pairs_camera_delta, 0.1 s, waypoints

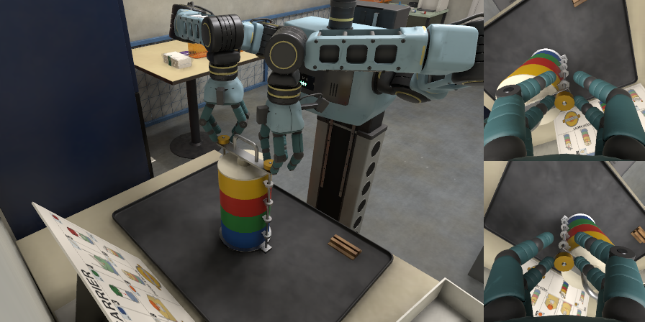R -38 -66 785, 0 84 54, 99 6 -10, 24, tips 19 -21 131, 19 20 131, -19 21 132, -19 -22 132. L 76 -1 686, 0 84 54, 29 52 -80, 20, tips 19 18 131, 19 -18 131, -19 -20 132, -19 20 132. Base. Camera 629, 0 -84 -55

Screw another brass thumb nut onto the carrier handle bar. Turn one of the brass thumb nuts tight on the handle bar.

R: position x=-9 y=+1 z=-2 rotation rx=-0.1 ry=-23.8 rz=-16.1 grip=+9 thumb thumb_x=+0 thumb_y=-3 thumb_z=+0 index index_x=+0 index_y=+4 index_z=+0 middle middle_x=+0 middle_y=+4 middle_z=-1 ring ring_x=+0 ring_y=-2 ring_z=-1 | L: position x=+0 y=+0 z=+0 grip=+1 thumb thumb_x=+0 thumb_y=+0 thumb_z=+0 index index_x=+0 index_y=+0 index_z=+0 middle middle_x=+0 middle_y=+2 middle_z=-1 ring ring_x=+0 ring_y=-3 ring_z=-1 | base forward=+0 left=+0 turn_left=+0.0
